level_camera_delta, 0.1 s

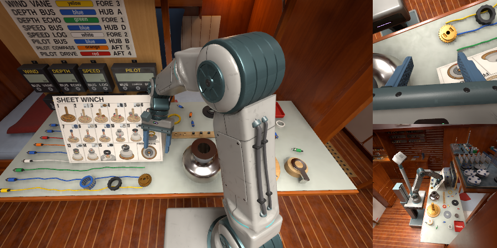R -115 506 347, -12 87 -48, -97 0 24, 75. Base. Head -1 47. Camera 647, 0 73 68, 100 0 0

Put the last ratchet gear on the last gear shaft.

R472533466500493501500 B500500500
